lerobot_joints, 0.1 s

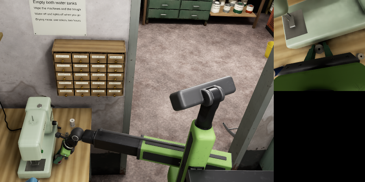R joints -77 213 7 -60 -14, 224 843 30, 2 51 -86, 100 -3 0, 31. Torso joints 610. Camera -859 529 1470, 76 -8 -64, -4 -100 8
{"j1.pos": -76.6, "j2.pos": 212.5, "j3.pos": 6.8, "j4.pos": -60.0, "j5.pos": -13.7, "grip.pos": 28, "t1.pos": 610.1}

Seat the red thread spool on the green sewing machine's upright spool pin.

{"j1.pos": -76.6, "j2.pos": 211.6, "j3.pos": 6.9, "j4.pos": -59.8, "j5.pos": -13.7, "grip.pos": 0, "t1.pos": 611.5}
